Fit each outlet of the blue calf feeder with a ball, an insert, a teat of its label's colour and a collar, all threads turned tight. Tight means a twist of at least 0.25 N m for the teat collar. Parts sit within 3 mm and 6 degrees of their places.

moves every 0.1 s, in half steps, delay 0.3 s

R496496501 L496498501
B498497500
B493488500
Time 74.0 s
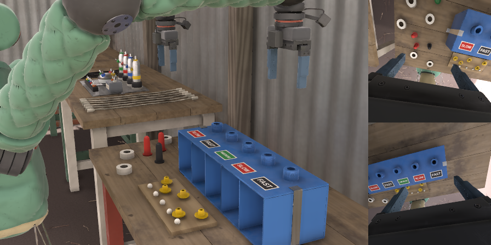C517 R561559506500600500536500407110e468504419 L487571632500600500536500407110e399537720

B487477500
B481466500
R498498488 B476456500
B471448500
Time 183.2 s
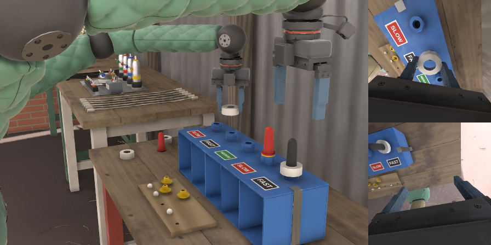C517 R553559446500600500536500407110e460504359 L539594573500600500599500483052e429546637

L534474400500474497500e564490414
L536474398499474498500e562490408
L536478401499472498500e561496407
L533482404500472500500e557498405
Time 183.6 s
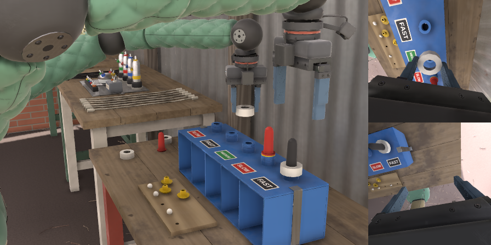C517 R553559446500600500536500407110e460504359 L547589551500600501600500503052e440540621

L527490413500472500500e550502413
L521498434499474498500e540506429
L512506461499474498500
L505510483499474498500
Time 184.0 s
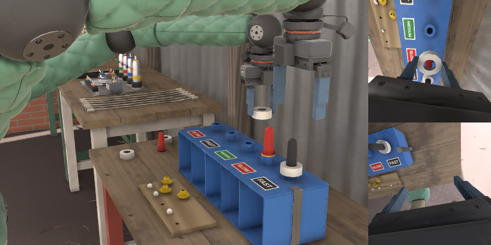C517 R553559446500600500536500407110e460504359 L554586531499600501597501524052e450537604

L499508496
L497502500500494500500
hold
hold
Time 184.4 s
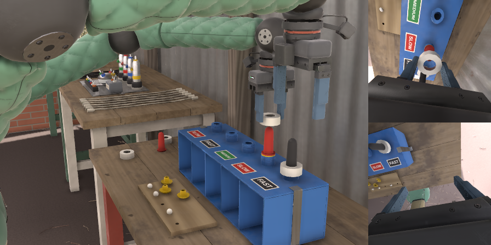C517 R553559446500600500536500407110e460504359 L557588526500600500592500539052e452537599

hold
hold
L494496502
hold
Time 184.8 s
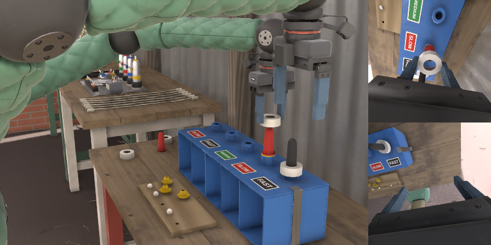C517 R553559446500600500536500407110e459504359 L557588525500600500592500540052e453537599

L495496504
hold
hold
hold
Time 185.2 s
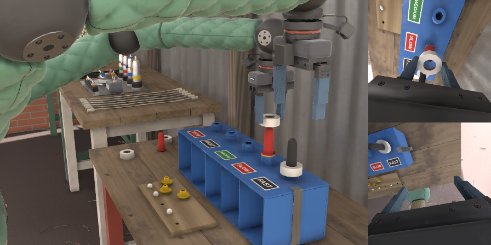C517 R553559446500600500536500407110e459504359 L556588526500600500592500540052e452537599

L497508500
L497522500
L496540501
L497550503
L497558503e517534496
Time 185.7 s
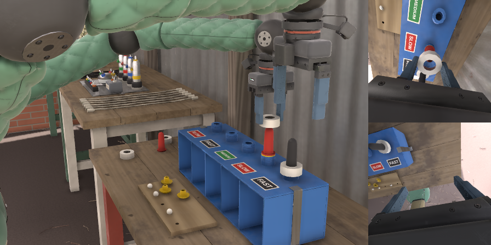C517 R553559446500600500536500407110e460504359 L556591525500600500592500540052e453538600

L497556503
L497544500
L497536500
L498524501
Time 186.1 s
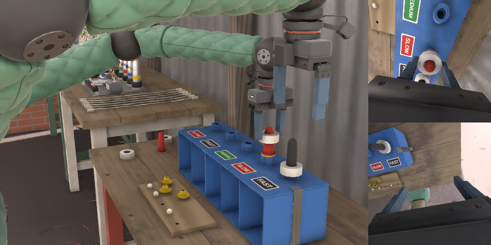C517 R553559446500600500536500407110e460504359 L556602526500600500592500540052e454543602

L497518503
L496512501
L496508501
L497504503
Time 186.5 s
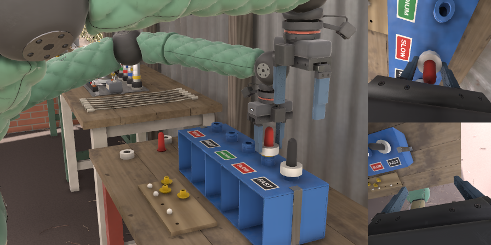C517 R553559446500600500536500407110e460504359 L556609526500600500592500540052e455547602

hold
hold
hold
L496502501500546500500e512520490
L496502501500592500500
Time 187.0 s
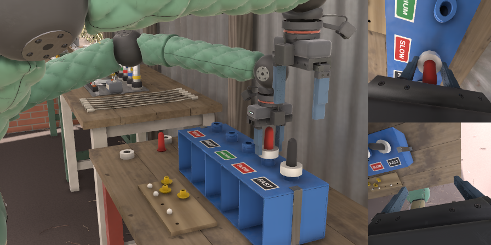C517 R553559446500600500536500407110e460504359 L556610526500600500592500540052e455547603

L496502501500614500500e513534494
L496502501500614500500
L496502501500616500500e515536493
L496502501500618500500
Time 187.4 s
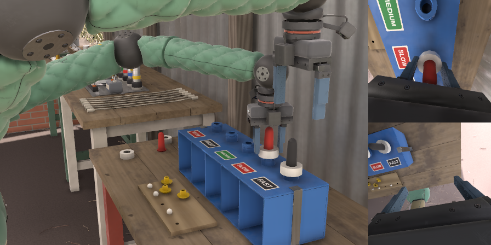C517 R553559446500600500536500407110e460504359 L556610526500600500599500489052e455550604

L496502501500618500500e513536494
L496502501500614500500
L496502501500616500500e512532493
L496502501500614500500
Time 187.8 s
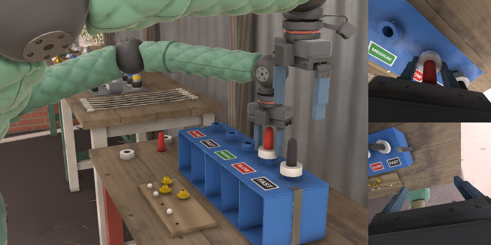C517 R553559446500600500536500407110e460504359 L556610526500600500558500419052e456555605

L496502501500614500500e514528489
L496502501500616500500
L496502501500616500500e512528490
L496502501501616502500
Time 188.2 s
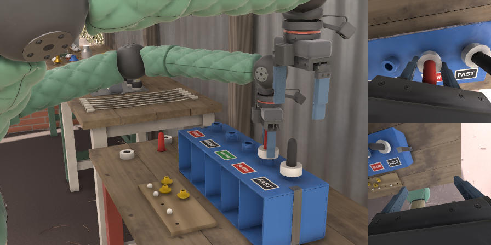C517 R553559446500600500536500407110e460504359 L556610526501600500489500401052e457558606

L496502501501614502500e513526487
L496500501500618500500
L496500501500618500500e511524488
L497500503500616500500
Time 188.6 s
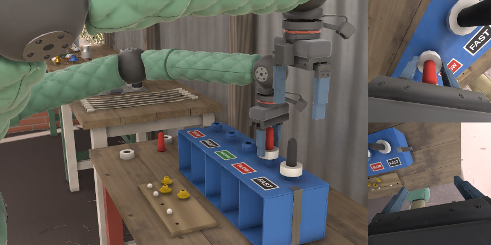C517 R553559446500600500536500407110e460504359 L556611526500600500414500449052e458562606

L496500501500616500500e511518486
L496498501500616500500
L496498501500614500500e513518484
L496498501500616500500
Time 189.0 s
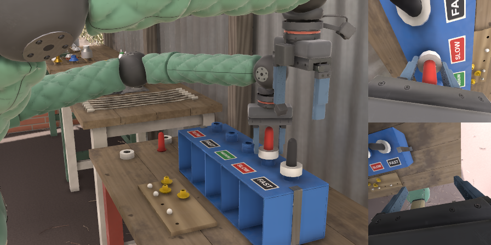C517 R553559446500600500536500407110e459504359 L556611526500600500405500531052e458565606

L496498501500616500500e511518486
L496498501500614500500
L496498501500614500500e510518487
L496498501500612500500
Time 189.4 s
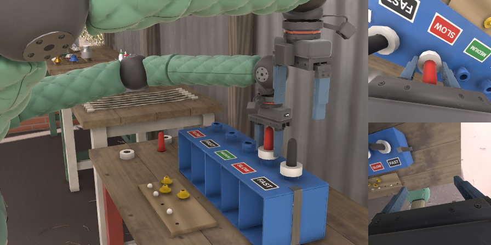C517 R553559446500600500536500407110e459504359 L556611526500600500459500591052e458567606

L496498501500590500500
L496498501500564500511e510508484
L496498501500536500500
L497496503500514500500
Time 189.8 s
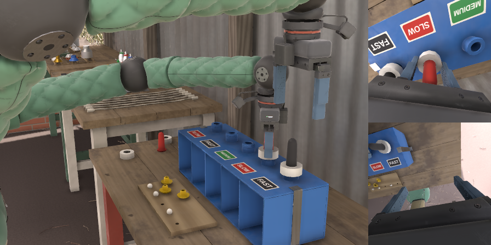C517 R553559446500600500536500407110e459504359 L556611526500600500535500594052e459570606

L498496501
hold
hold
hold
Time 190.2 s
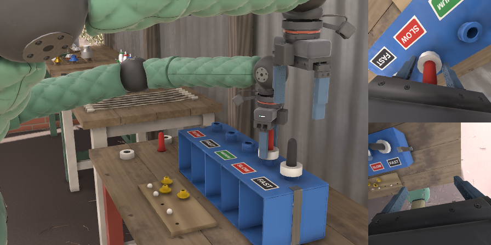C517 R553559446500600500536500407110e459504359 L556611526500600500549500587063e459569606

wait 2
L497496503500454500500
L497496503500408500500
L496496501500388500500e507498487
L497498500500388500500
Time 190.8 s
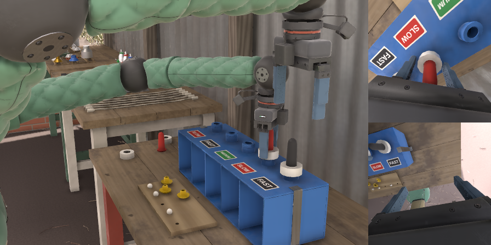C517 R553559446500600500536500407110e459504359 L556611526500600500547500588063e459569606

L498496501502386499500e506496488
L497496500500384500500
L496494501500384500500e506496488
L497498503500384500500
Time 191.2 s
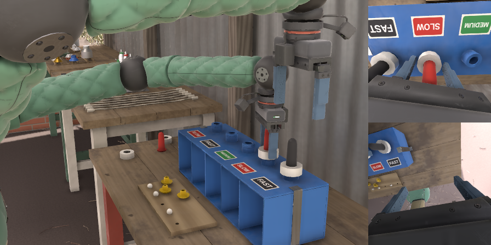C517 R553559446500600500536500407110e459504359 L556611526500600500468500595063e459568606

L498496501500384500500e504496489
L497498500500386500500
L497496500500386500500e504492486
L497498503500386500500
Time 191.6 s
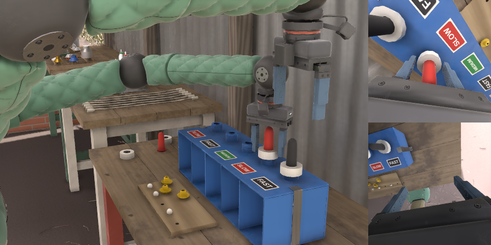C517 R553559446500600500536500407110e460504359 L556611526500600500413500550063e458566606

L497496503500386500500e504496489
L498496501500386500500
L497496500500386500500e506492485
L496498501500386500500
